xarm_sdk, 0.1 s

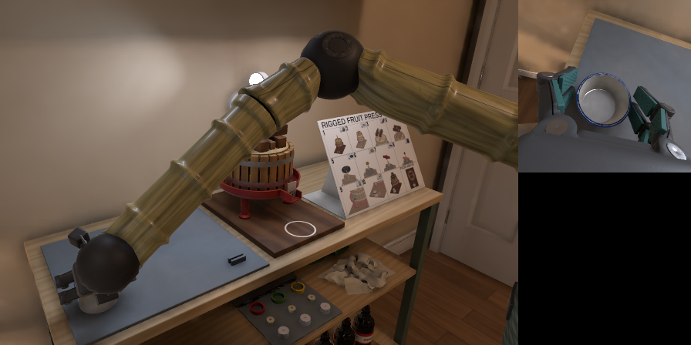R 839 259 795, 73 -23 -64, -31 -95 0, 91. Camera 227 542 1274, 56 -74 -37, -79 -62 3
arm.set_servo_cartesian([839.1, 259.1, 794.9, -179.9, -49.9, -18.0])
arm.set_gripper_position(693)

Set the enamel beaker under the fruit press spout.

arm.set_servo_cartesian([839.3, 258.1, 792.9, -179.8, -49.9, -18.0])
